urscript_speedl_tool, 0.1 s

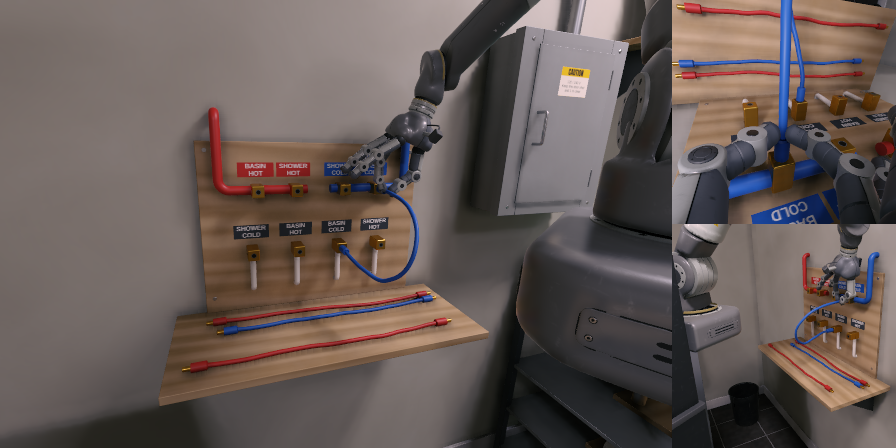R 129 111 806, -36 93 -1, -89 -34 -31, 4, tips 0 -16 175, 30 108 170, 0 12 177, -30 107 170. Camera 435, 1 25 97, 100 -3 0

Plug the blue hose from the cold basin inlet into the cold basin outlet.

speedl(in_tool([-0.001, 0.000, 0.000, 0.00, 0.00, 0.00]), a=5)
rq_move(228)
set_thumb([0.000, -0.011, 0.004])
set_index([0.000, 0.048, -0.039])
set_middle([0.000, 0.021, 0.004])
set_ring([0.000, 0.035, -0.028])
